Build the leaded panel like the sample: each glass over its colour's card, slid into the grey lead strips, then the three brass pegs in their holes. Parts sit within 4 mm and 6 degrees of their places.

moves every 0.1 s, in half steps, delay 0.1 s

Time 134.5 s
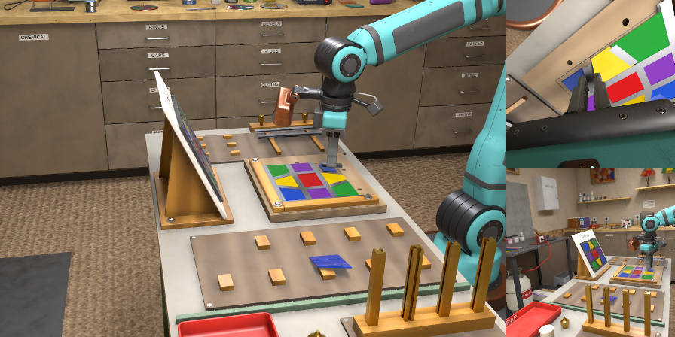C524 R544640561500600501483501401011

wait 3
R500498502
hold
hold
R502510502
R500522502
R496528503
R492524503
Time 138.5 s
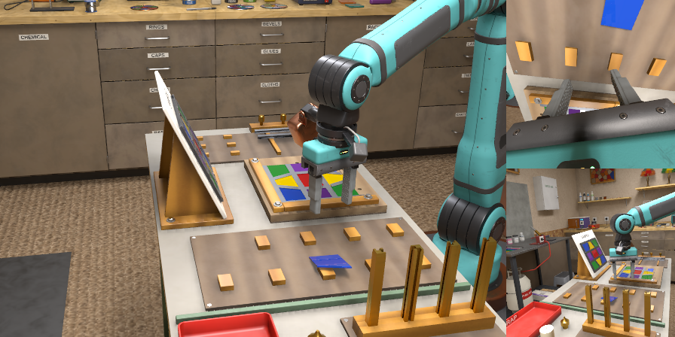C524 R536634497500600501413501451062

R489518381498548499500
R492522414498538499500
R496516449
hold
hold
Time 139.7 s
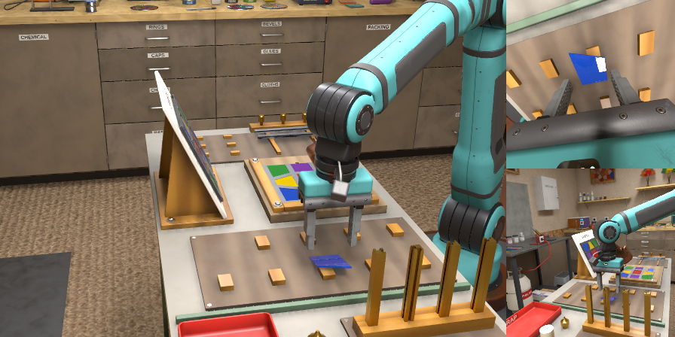C524 R534639473500600500402500483062

R499526504447500491500
R498526500449500492500
R499526496464500495500
R500524494
R502520494
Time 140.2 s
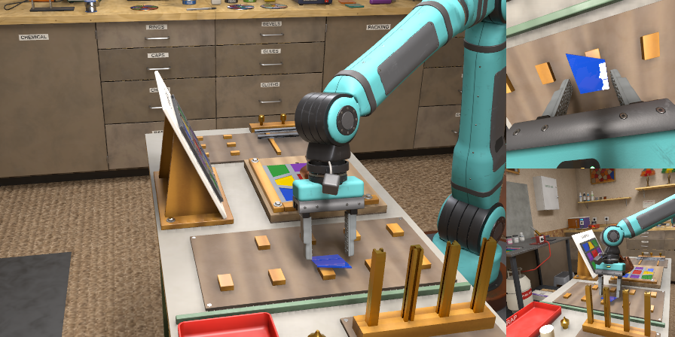C524 R533644474505597477402500482062

hold
R502504501500500500485
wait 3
R499496502
R499490502
R501482503502500501500
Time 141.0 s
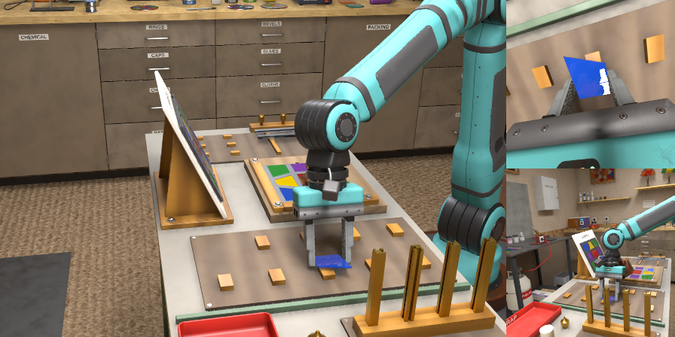C524 R533647473505597475402500482052

R500474506518500504500
R501468515536500506500
R503462537546500509500
R505458562541500508500
R510456598528500505500
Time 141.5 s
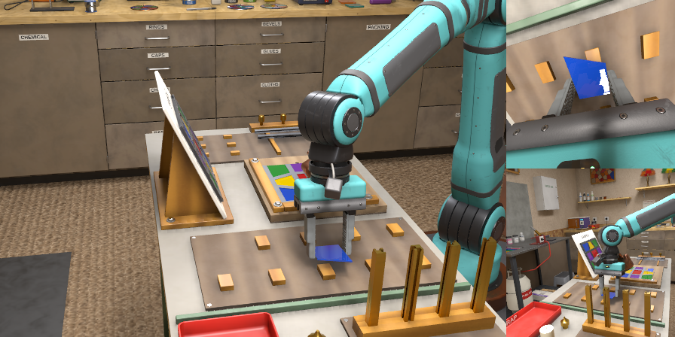C524 R533643474503599488402500482052

R517460629
R521468651
R523474661502498500500
R523482661
R523486661
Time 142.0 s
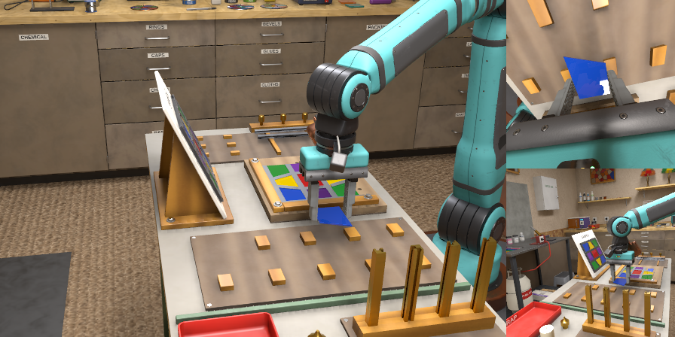C524 R536636497500600499402500482052

R522492661
R523494663
R523496663502498500500
R523498663
R523502662
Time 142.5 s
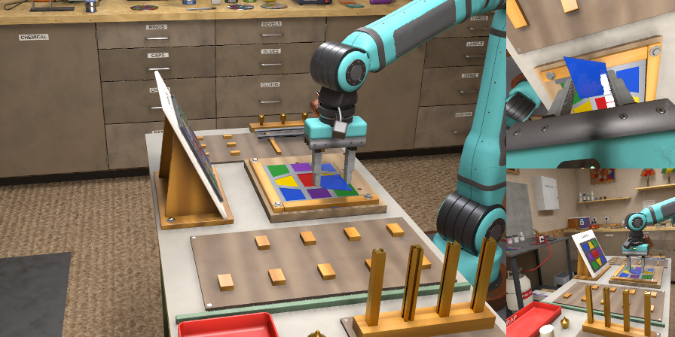C524 R540635528500600499402500481052

R523508660
R524514654
R522520641502498500500
R517526614
R512528582
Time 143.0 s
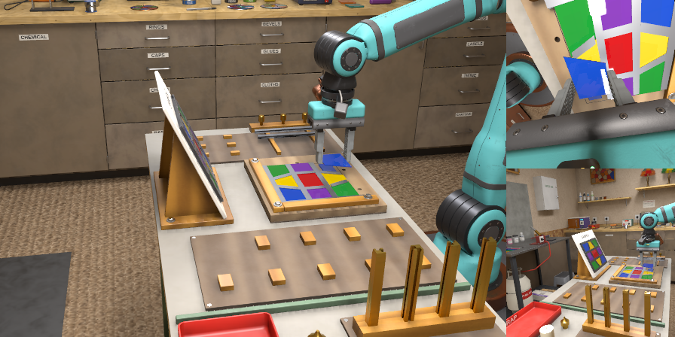C524 R544636559501600499402500480052

R508522549
hold
R502504509
hold
hold
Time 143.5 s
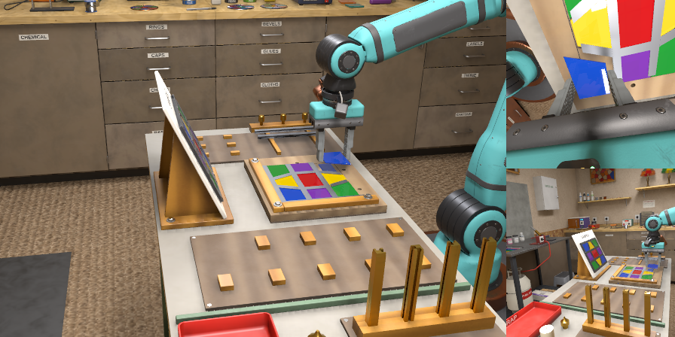C524 R546641569500600500402500480052

R500512498
R500524498
R500530498
R502524500
hold
R502504500500500502510
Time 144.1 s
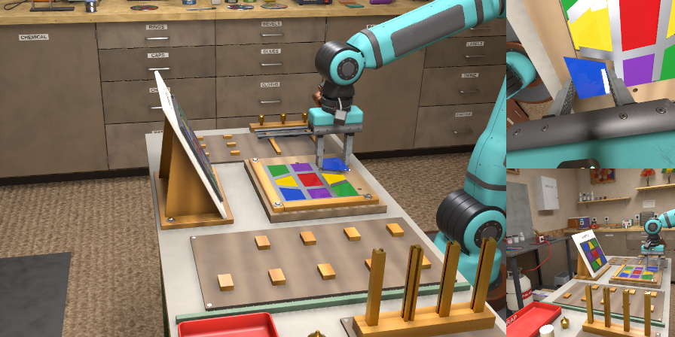C524 R546644569501600500402501480052

R502500500500500500504
hold
hold
hold
R502490500
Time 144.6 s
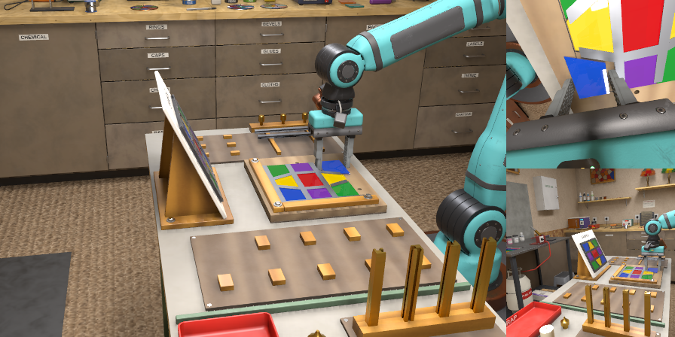C524 R546645569501600500402501480056

R506484501
R528484504
R551490509
R551502509
R534508505
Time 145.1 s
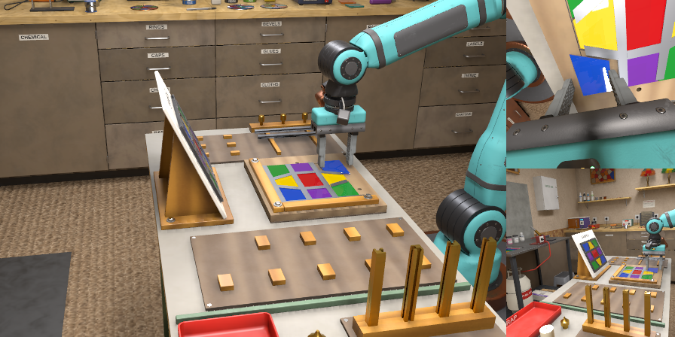C524 R549644569501600500402501480056

R503510496
R481506492
R472502488
R471502490
R481502492
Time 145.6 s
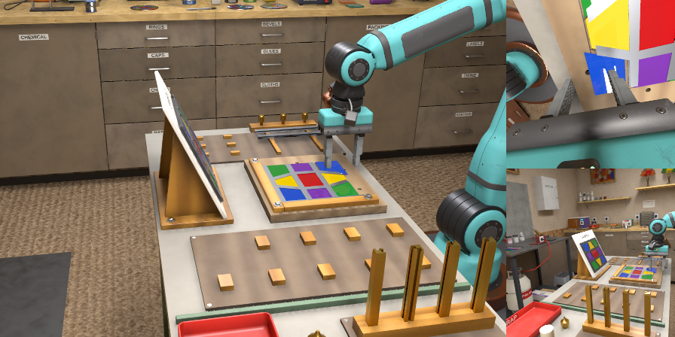C524 R550644569500600500402500480056

hold
hold
hold
R498490500
R498476502500498500466
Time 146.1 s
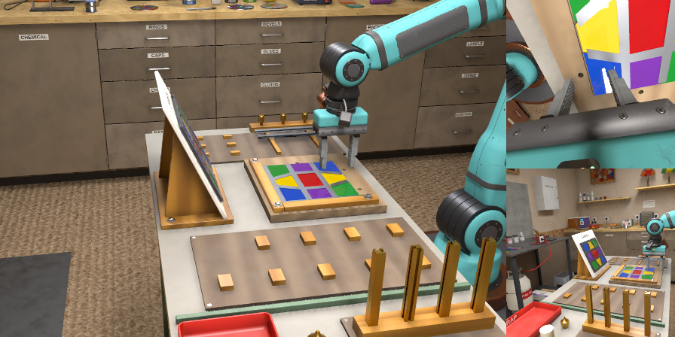C524 R548644568500600500402500480056

R495462513500486500500
R492456529500468502500
R486458556498448500500
R477464579498432499500
R471472596500422500500
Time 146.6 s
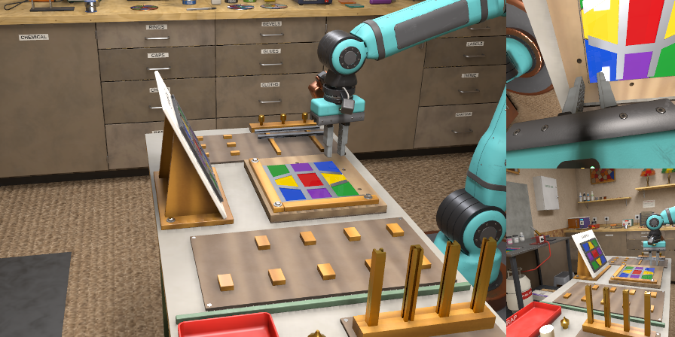C524 R546638573500600500407500463022

R468480602500416500500
R467486606502414501500
R467490608502414501500
R468494608501416501500
R468498609501416502500
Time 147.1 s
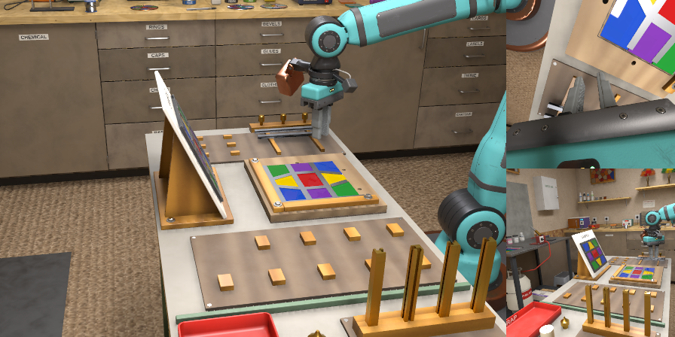C524 R540635593501600500441500419022

R468504609501416502500
R468508607501416502500
R469514603501420502500
R473520593500424500500
R479526573502438500500
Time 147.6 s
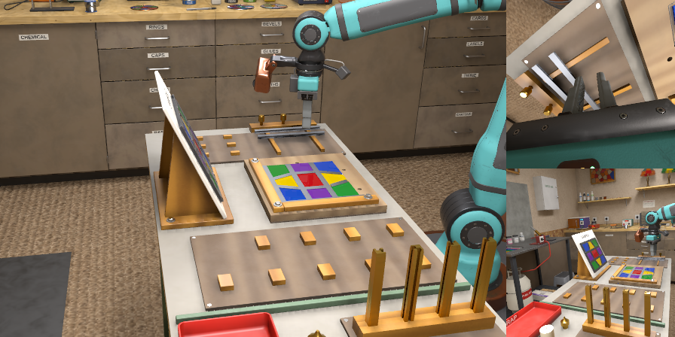C524 R533636613500600500493500400022

R487528550502452500500
R494522528502470500500
hold
hold
hold
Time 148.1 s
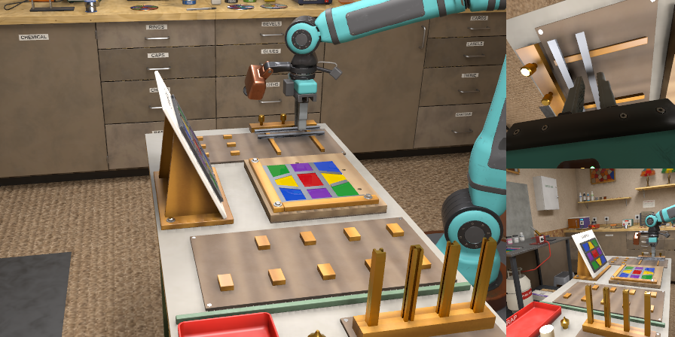C524 R531641621501600500520500402022

hold
R480512496500500502500
R463524492
R461528492
R475524495
R493512496
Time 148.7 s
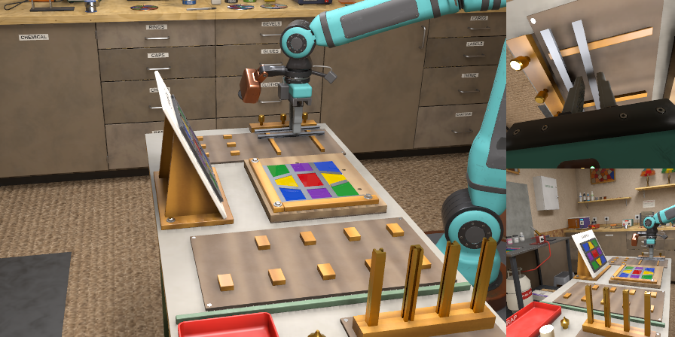C524 R527644620500600500520500402022

R500504498500500500487
R502500498
hold
hold
R502496500
R502486500500500500497
